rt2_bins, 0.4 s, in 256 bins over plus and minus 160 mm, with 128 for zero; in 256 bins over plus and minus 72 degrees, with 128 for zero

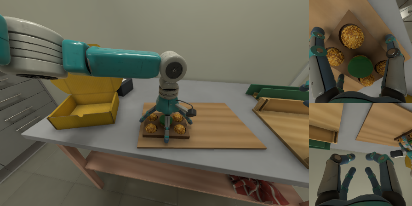R 489 -289 189, 63 44 -64, -4 84 54, 38, tips 0 -26 123, 25 0 123, 0 26 123, -26 0 123. L 438 68 27, -1 0 -100, -97 -25 1, 126, tips 0 75 122, 92 0 111, 0 -75 122, -92 0 111. Base. Head 17 35. Camera 160 26 320, 78 24 -58, 30 -96 0

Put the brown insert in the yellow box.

0 128 128 128 128 128 128 178 128 128 128 128 128 128 128 128 128 128 128 128 128 128 127 128 128 128 0 128 128 128 128 128 128 128 128 128 128 128 128 128 128 128 128 128
